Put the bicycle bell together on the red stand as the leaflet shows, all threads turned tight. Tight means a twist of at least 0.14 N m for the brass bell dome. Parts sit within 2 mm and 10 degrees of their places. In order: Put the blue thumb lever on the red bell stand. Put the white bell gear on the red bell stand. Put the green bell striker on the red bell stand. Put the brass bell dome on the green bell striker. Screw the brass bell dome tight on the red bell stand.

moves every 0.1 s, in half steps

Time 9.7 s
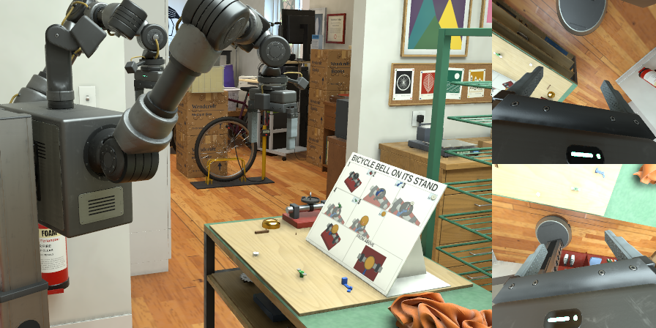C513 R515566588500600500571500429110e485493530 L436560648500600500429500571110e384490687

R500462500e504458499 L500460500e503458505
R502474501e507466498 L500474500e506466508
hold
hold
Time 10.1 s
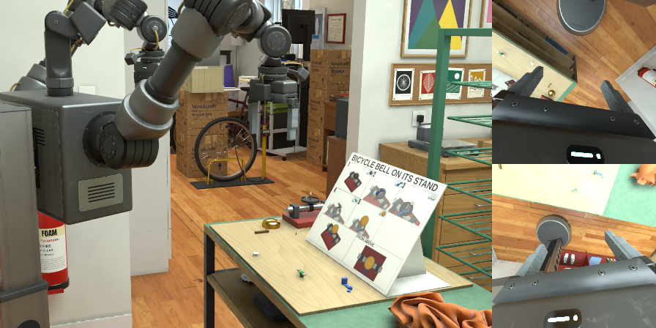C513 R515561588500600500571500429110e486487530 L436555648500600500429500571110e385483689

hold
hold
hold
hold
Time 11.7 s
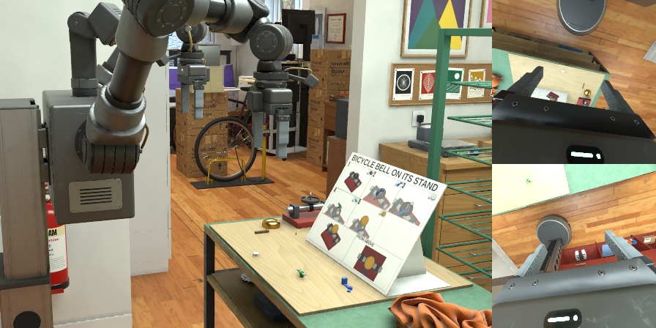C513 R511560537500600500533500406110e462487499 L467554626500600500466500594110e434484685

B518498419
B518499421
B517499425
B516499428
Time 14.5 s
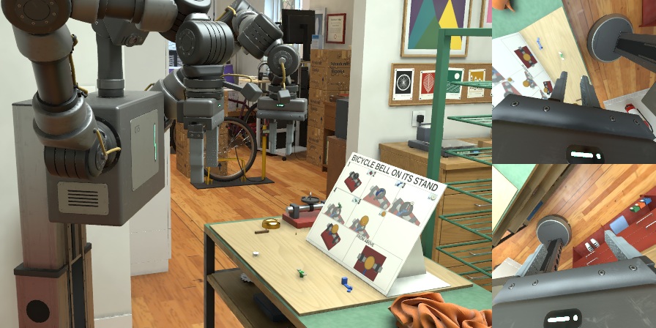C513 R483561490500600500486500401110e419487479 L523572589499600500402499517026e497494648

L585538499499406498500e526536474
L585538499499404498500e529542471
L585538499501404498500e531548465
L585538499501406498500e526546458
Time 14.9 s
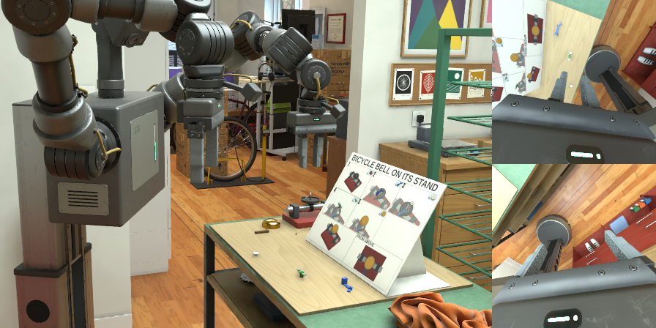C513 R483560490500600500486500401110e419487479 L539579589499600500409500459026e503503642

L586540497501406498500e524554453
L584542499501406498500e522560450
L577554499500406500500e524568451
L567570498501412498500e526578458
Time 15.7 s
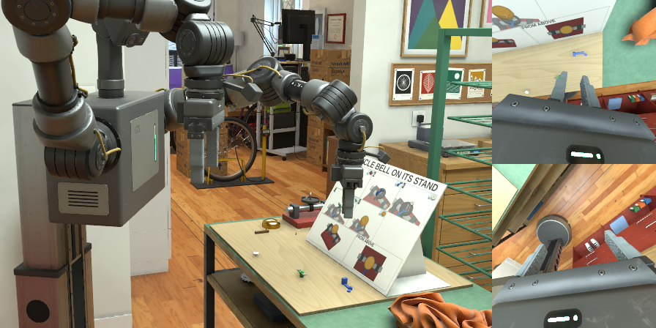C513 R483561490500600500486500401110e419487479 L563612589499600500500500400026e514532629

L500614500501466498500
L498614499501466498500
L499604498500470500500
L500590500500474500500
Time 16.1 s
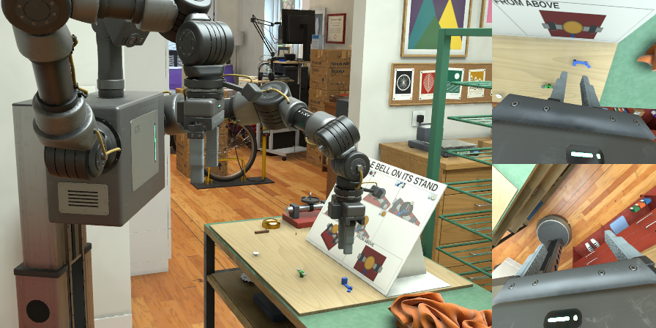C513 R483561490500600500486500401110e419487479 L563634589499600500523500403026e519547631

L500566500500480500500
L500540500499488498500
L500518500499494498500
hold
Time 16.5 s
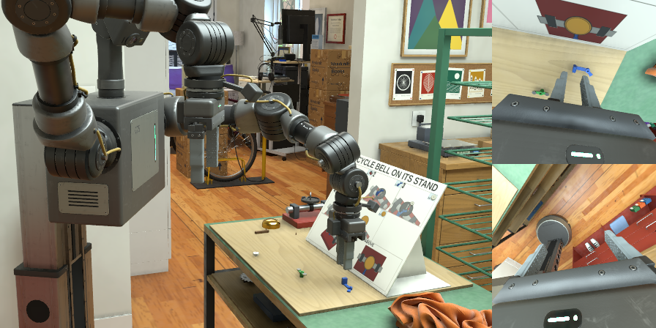C513 R483561490500600500486500401110e419487479 L563642589500600500531500405026e520554631

hold
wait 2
L502510501
L504522501
L504536501
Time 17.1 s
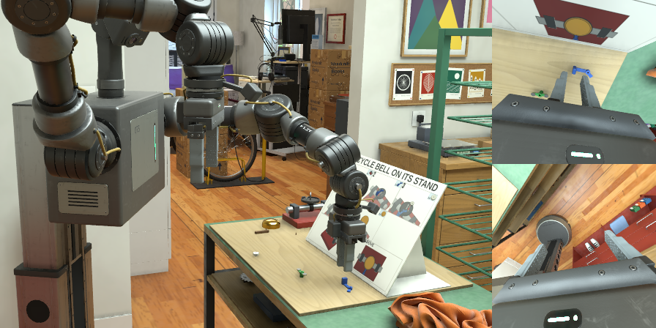C513 R483561490500600500486500401110e419487479 L563644589500600500531500405026e520556630

L502540501
L501536498
L500526500
L500514500
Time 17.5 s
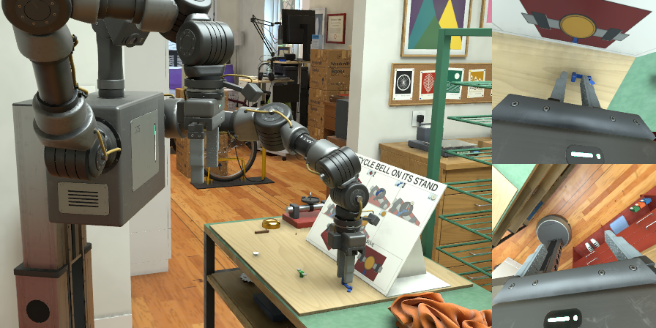C513 R483561490500600500486500401110e419487479 L563651589500600500531500405026e519561628

hold
hold
hold
L499500502500500500474
hold
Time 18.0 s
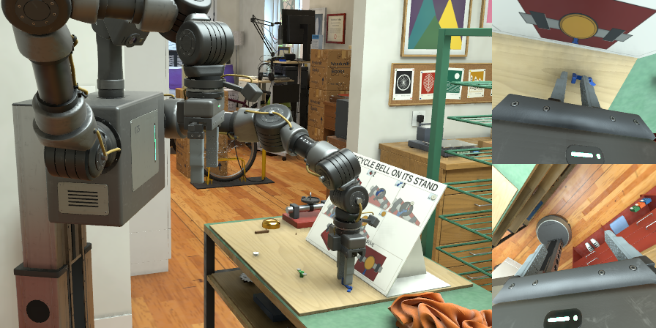C513 R483561490500600500486500401110e419487479 L563651589500600500531500405018e519562628

hold
hold
hold
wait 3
L500484500
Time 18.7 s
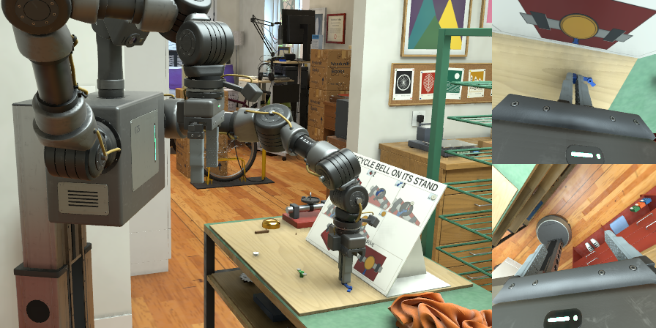C513 R483561490500600500486500401110e419487479 L563651589500600500531500405007e520562629

L499464502
L498438514
L493424533
L487424561499500502500
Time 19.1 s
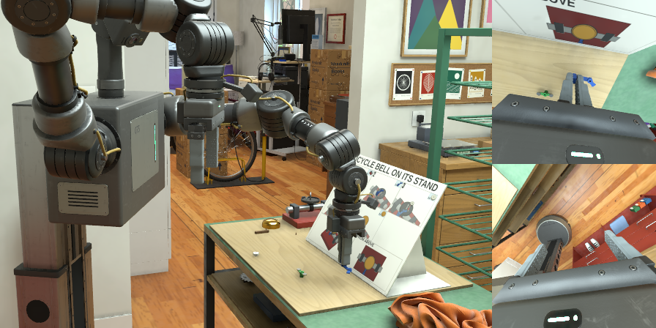C513 R483561490500600500486500401110e419487479 L563638593501600500531500405007e521553635

L482436586
L482448603499498502500e515442618
L480458607e504440613
L478462608501498502500e496448611
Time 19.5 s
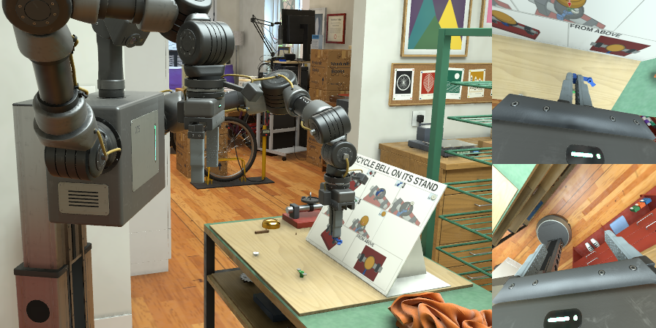C513 R483561491500600500486500401110e419487479 L559628613500600500531500405007e524541658

L477462606e490458609
L477462606500498500500e484464608
L478464608
L480464609499498502500
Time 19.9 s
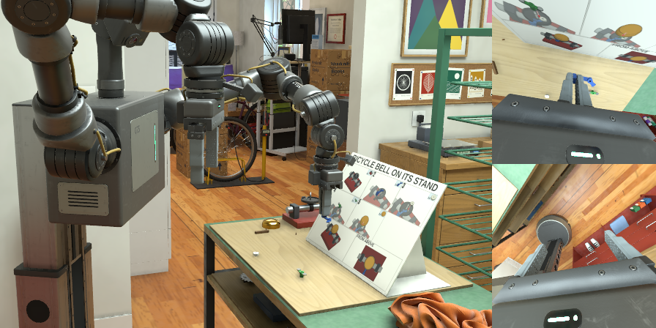C513 R483561490500600500486500401110e419487479 L554621635501600500533499405007e521533680

L480464609501498502500
L482470609e461466589
L483476612502498501500e456466583
L488484611500496500500e456480581
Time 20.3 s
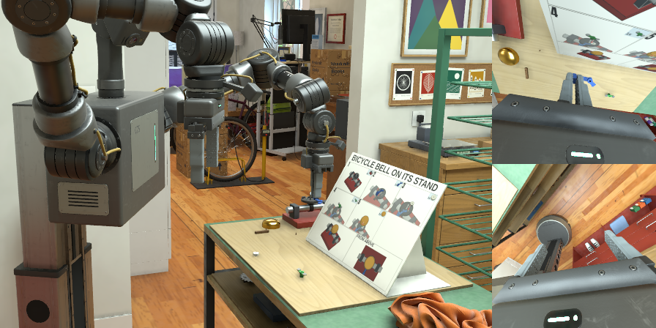C513 R483561490500600500486500401110e419487479 L551615657500600500534500406007e514527700

L491492614e459496580
L497502615e460504576
L497508615502498501500
L499508614
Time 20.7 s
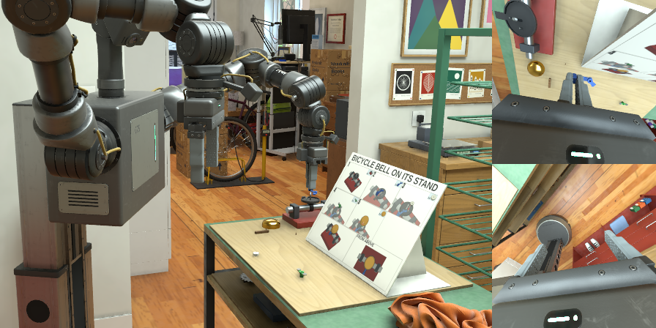C513 R483560491500600500486500401110e419487479 L550615681500600500536500407007e505527716

L498508612500498500500
L497510613500498500500
L497510615
L499512614502498501500
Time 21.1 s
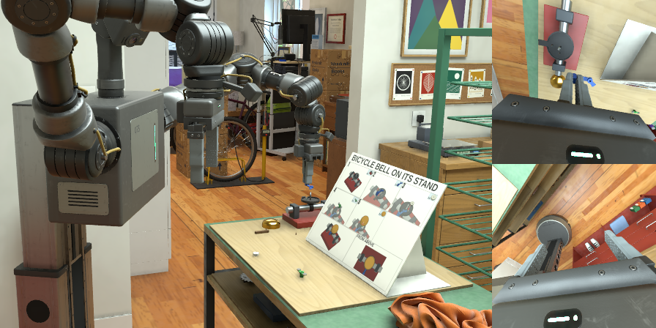C513 R483561490500600500486500401110e419487479 L550617701500600499536500407007e497531728

L500512612
L500516598500498500500
L498520581501498498500
L498524551
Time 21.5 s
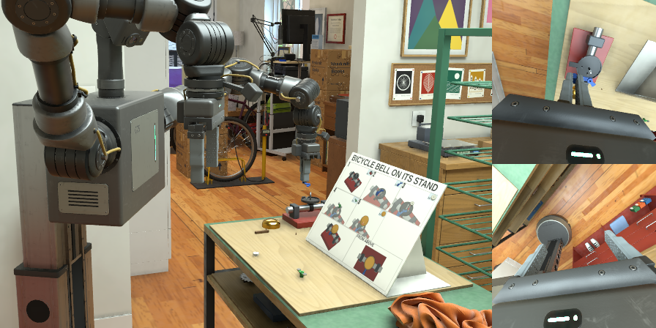C513 R483561491500600500486500401110e419487479 L550621723500600499538499407007e492536735

L500522523502498501500
L501516504
hold
hold
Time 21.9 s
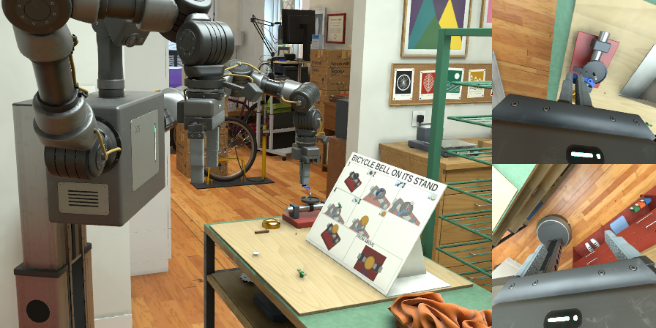C513 R483561490500600500486500401110e419487479 L550624724499600500538500408007e492537735

hold
hold
L499500502
L499504504
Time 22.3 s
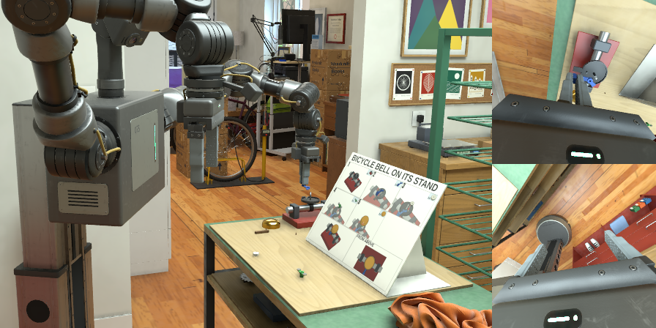C513 R483560491500600500486500401110e419487479 L550624725499600500538500408007e492537735

L499508504
L499510504
L499510502
L500512500
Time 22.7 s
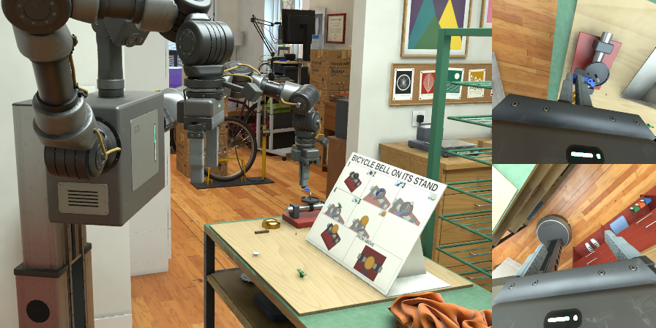C513 R483560490500600500486500401110e419487479 L549626725499600500539500408007e492538735

L501512498
L500512500
L500512500
L500512500
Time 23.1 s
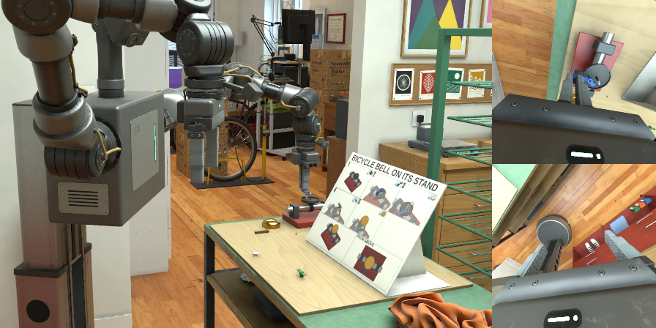C513 R483561490500600500486500401110e419487479 L550628725499600500538500408007e493540736

L500512500501500498500
L500512500
L498512499
L498512499e501512502
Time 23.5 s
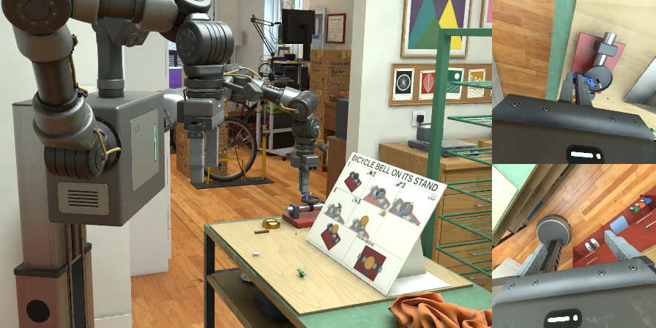C513 R483561490500600500486500401110e419487479 L550631725500600500538500408007e493541736

L500510500e501518504
L500510500e501514502
Le500502500
hold
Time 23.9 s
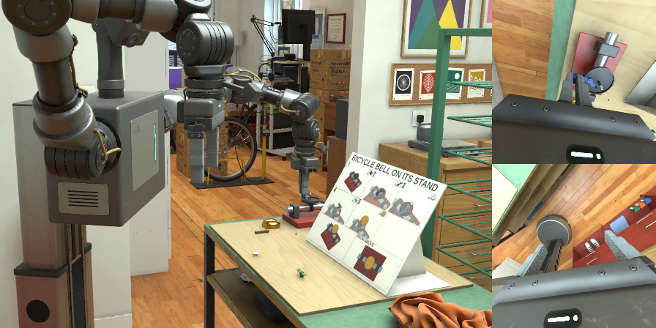C513 R483561491500600500486500401110e419487479 L550632725500600500538500408007e493543736

hold
hold
L499500502500500500523
hold
hold
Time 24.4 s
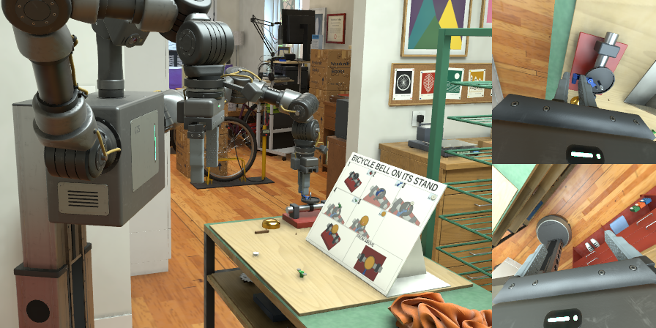C513 R483561490500600500486500401110e419487479 L549633725500600500538500408025e493543736

hold
L501500498
hold
hold
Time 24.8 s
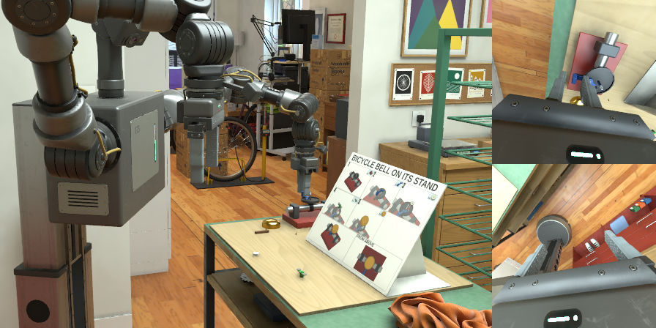C513 R483561490500600500486500401110e419487479 L550633725500600500539500408030e493543736

hold
L500484500
L498466499
L496446491
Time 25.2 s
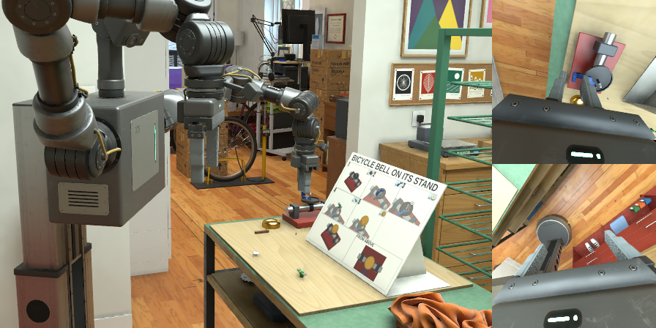C513 R483561491500600500486500401110e419487479 L550630725500600500538500408030e492542736

L489438478
L477450450
L465474424499500502500
L456496405
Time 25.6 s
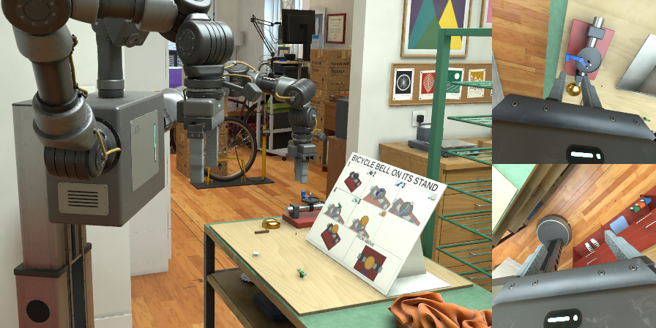C513 R483561490500600500486500401110e419487479 L545620716500600500539500408030e490538737

L453512400499498502500e508496492
L453520395e516496486
L453522395e522496481
L453522395e531498471
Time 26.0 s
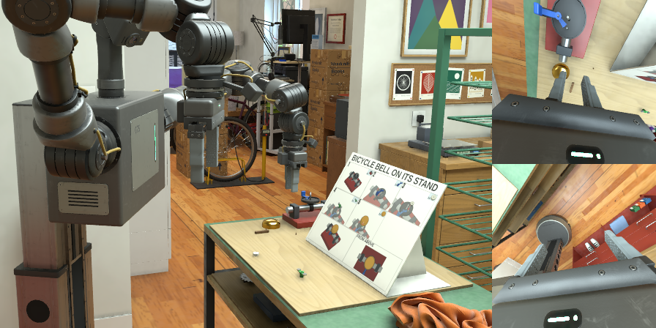C513 R483560490500600500486500401110e419487479 L537622698500600501539500408030e493537734

L451522393e540498461
L453522393498498499500e544498454
L453522395e549498445
L451522395e554498434
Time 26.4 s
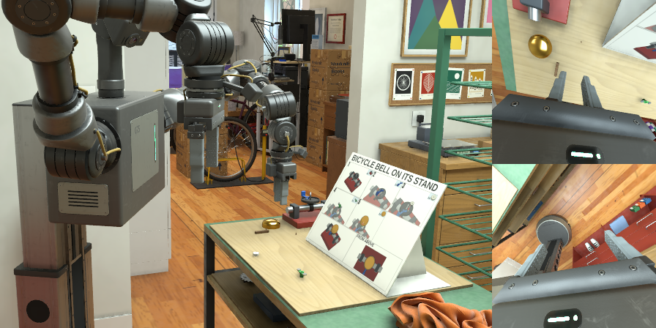C513 R483561490500600500486500401110e419487479 L526627674501600501540500408030e502536725

L451522393e559502423
L451522395e558502412
L453522393498498501500e556504404
L454524398e553508394
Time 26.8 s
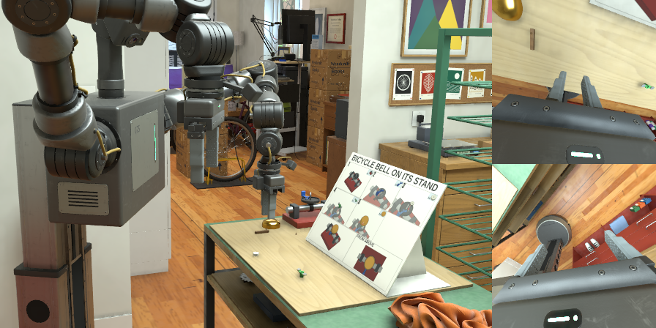C513 R483561490500600500486500401110e419487479 L518631655501600500540500409030e514536707

L455530402
L462540421
L474546443
L486544469
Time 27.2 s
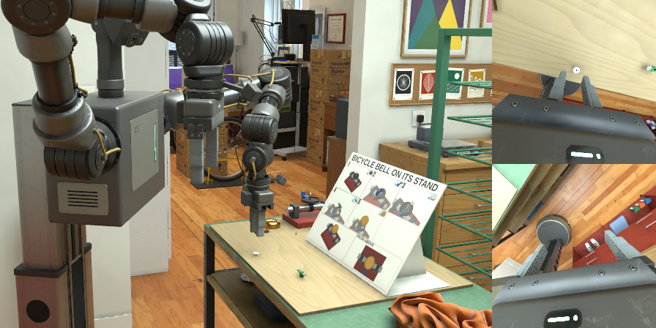C513 R483561490500600500486500401110e419487479 L509639636500600500541500409030e522541688

L494534490500498500500
L499520502
L499506502500500500500
L500500500
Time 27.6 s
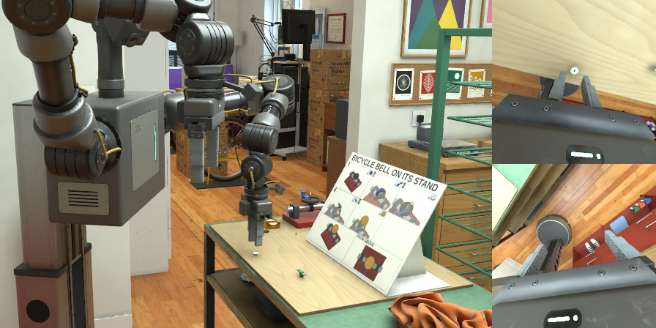C513 R483560491500600500486500401110e419487479 L508644635500600500542500409030e524546685

hold
hold
L500508500
L502518501
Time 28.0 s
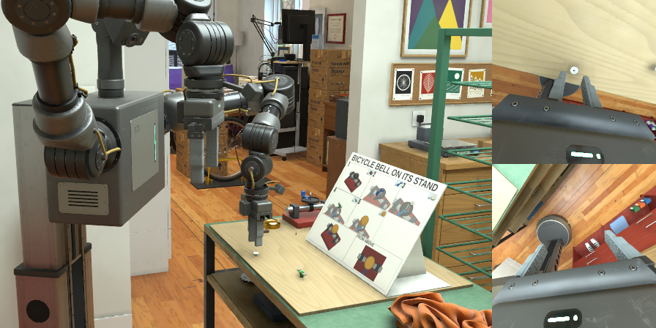C513 R483561490500600500486500401110e419487479 L508645635500600500542500409030e524546685

L502530501
L502534501
L500530500
L500520500
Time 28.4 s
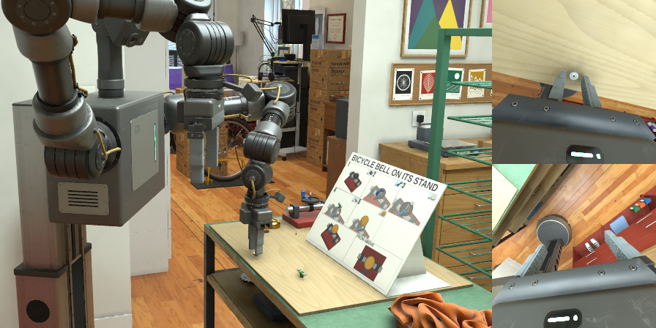C513 R483561490500600500486500401110e419487479 L508651635500600500542500409030e525552685

L500510500
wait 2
L498500501500500500479
hold
L500500500
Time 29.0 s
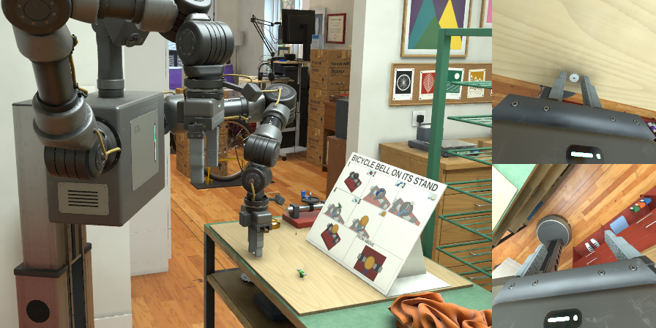C513 R483561490500600500486500401110e419487479 L508652635500600500542500409030e525553685

hold
L500500500
hold
hold
hold
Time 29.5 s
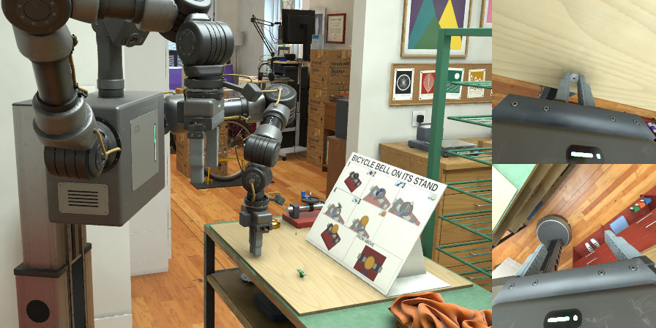C513 R483561490500600500486500401110e419487479 L508652635500600500542500409015e525553685

hold
hold
L500484500500500500494e498480499
L501464502e495464505
L504444507e489448516
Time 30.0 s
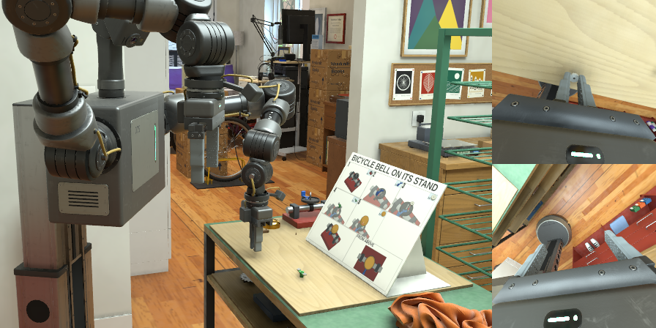C513 R483561490500600500486500401110e419487479 L509648635500600500542500409015e524549685

L509436519e483444531
L524438542500498500500
L537448567500496500500
L546462588500496500500
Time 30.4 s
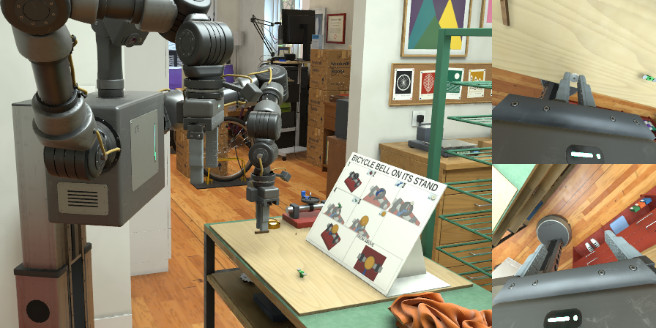C513 R483561490500600500486500401110e419487479 L513637643500600500543500410015e519539696

L552472598500496500500
L554476602500494500500e446490595
L555478601e446488582
L553478598502496501500e450498573
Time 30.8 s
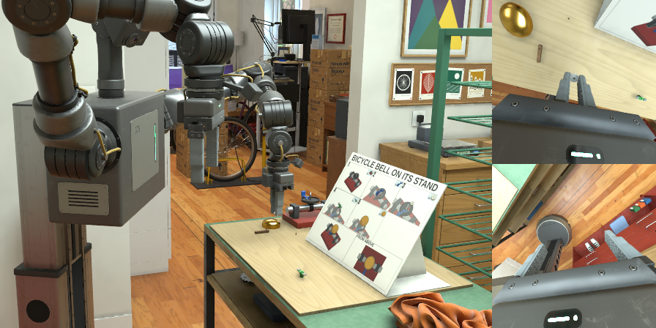C513 R483561491500600500486500401110e419487479 L525631665500600499546499411015e508537717

L553478598502496501500e454500562
L555478601500494500500e456500554
L556480603501494498500e461498543
L555480601
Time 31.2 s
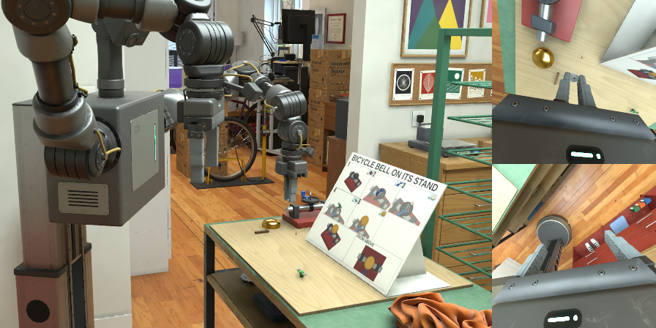C513 R483560490500600500486500401110e419487479 L535627683499600499549499413015e499537728

L555480601502496499500
L555482601502494501500
L552486596
L546498581502496499500
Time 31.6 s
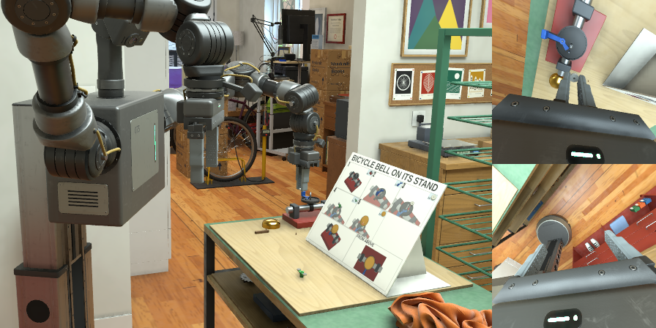C513 R483561490500600500486500401110e419487479 L547623706499600499551500414015e495538732

L535512562502496499500
L519524535
L507528510501498498500
L502520499
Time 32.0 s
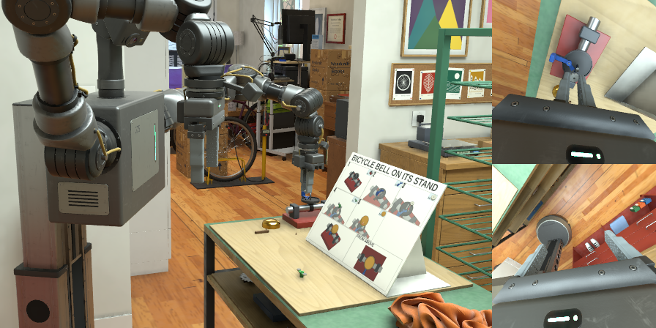C513 R483561490500600500486500401110e419487479 L551628712500600500553500415015e496540733

hold
hold
hold
L500502500
L500506500
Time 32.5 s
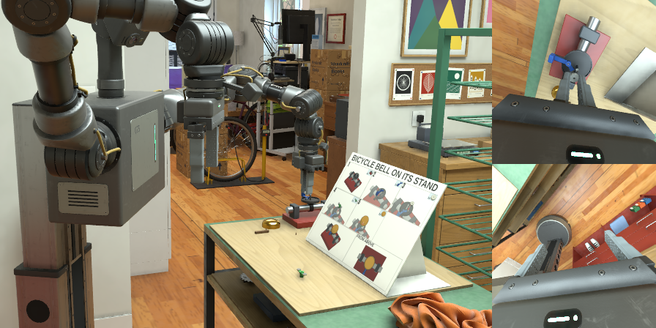C513 R483561490500600500486500401110e419487479 L551629712500600500553500415015e496541733

L500510500
L501512498e503498497
L501512498
L498512499
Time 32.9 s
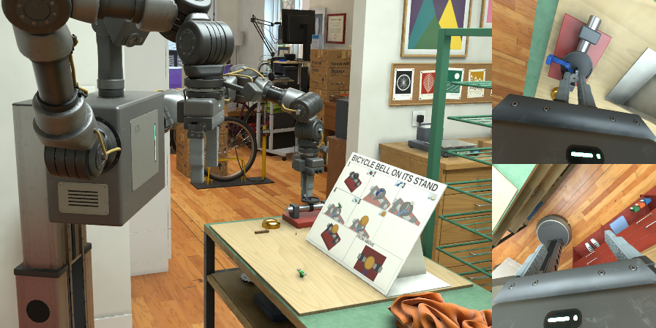C513 R483560490500600500486500401110e419487479 L551631712500600500553500415015e497541732

L498512499
L500512500
L500510500
L500508500
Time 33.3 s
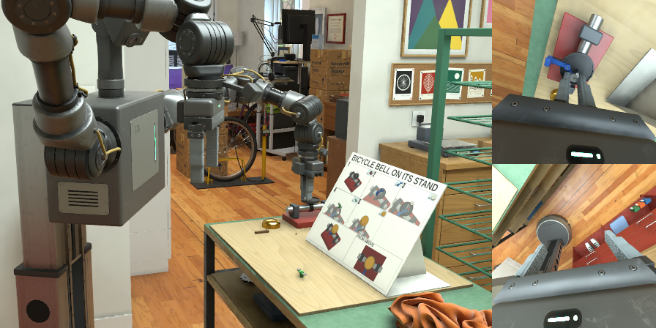C513 R483561490500600500486500401110e419487479 L551633712500600500553500415015e497542732

hold
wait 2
L500502500500500500513
hold
hold
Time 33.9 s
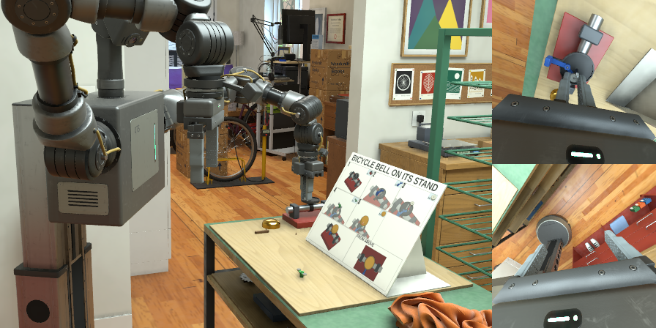C513 R483561490500600500486500401110e419487479 L551633712500600500553500415015e497543732

hold
hold
hold
L500484500
L500464500
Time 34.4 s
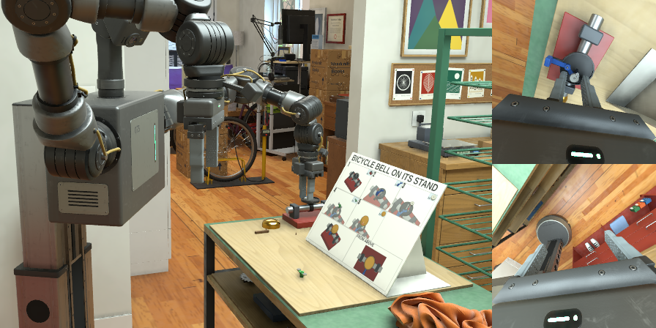C513 R483561490500600500486500401110e419487479 L551633712500600500553500415028e497542732

L499442489499496502500
L495432472499492502500
L493446442502482501500
L489470414502472501500
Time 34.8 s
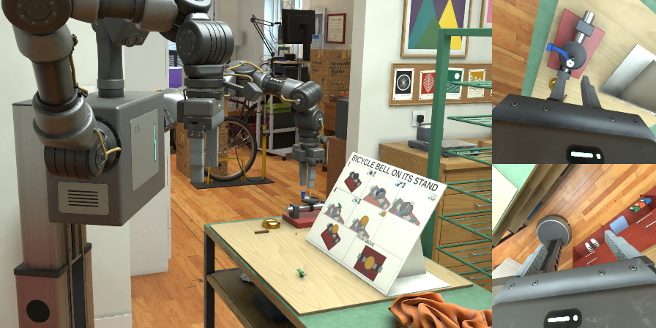C513 R483560491500600500486500401110e419487479 L550621706500600500558500419028e497537731

L489494393500466500500e529488464
L486510386500464500500e537494456
L485518384499464502500e544500448
L485518384499462502500e545502444
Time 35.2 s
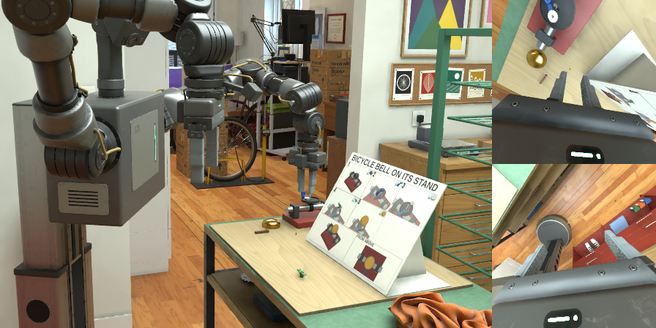C513 R483560490500600500486500401110e419487479 L548621687500600501574500433028e504535722

L487518384498462499500e544490433
L487518384498462499500e543490427
L486518386500462500500e544502423
L485518384500462500500e544510419
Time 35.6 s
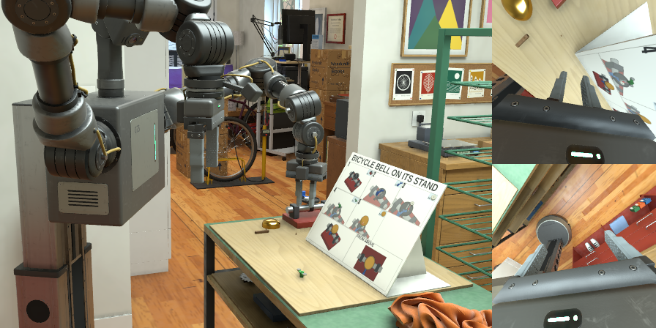C513 R483561490500600500486500401110e419487479 L544625660500600501591500458028e513534707

L485518384498464499500e540512416
L486516386498464499500e537514413
L487516384498462499500e534518408
L485518382500462500500e530518400
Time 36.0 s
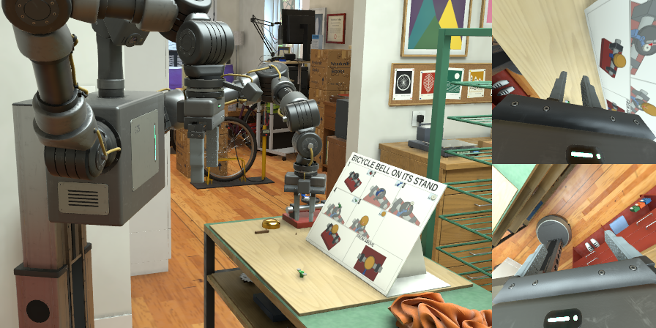C513 R483560490500600500486500401110e419487479 L542628639500600500598500480028e521537689

L485518384499462502500e524520399
L487518384500462500500e518520397
L488520389498462499500e512524397
L487526392498462499500e505518400
